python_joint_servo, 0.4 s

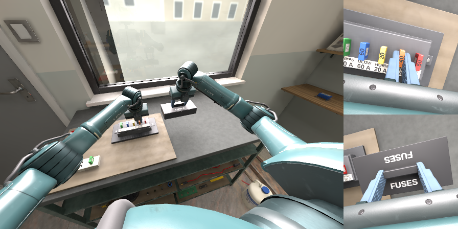R joints 63 40 -46 94 -126 99 41, 572 -258 167, 37 -3 -93, -8 -100 0, 59. L joints 70 -7 -61 48 -138 83 42, 623 -42 75, 32 -3 -95, -9 -100 0, 8. Torso joints 386. Base. Camera 110 -32 506, 72 -29 -63, -37 -93 0
right.servo_j([1.094, 0.704, -0.811, 1.637, -2.201, 1.725, 0.721])
right.gripper.move(0.059)
left.servo_j([1.220, -0.125, -1.072, 0.830, -2.416, 1.454, 0.732])
left.gripper.move(0.008)
torso.move(0.386)
base.move(0.000, 0.000, 0.000)

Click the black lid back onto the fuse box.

right.servo_j([1.093, 0.704, -0.811, 1.639, -2.202, 1.724, 0.721])
right.gripper.move(0.049)
left.servo_j([1.223, -0.123, -1.070, 0.839, -2.415, 1.462, 0.735])
left.gripper.move(0.022)
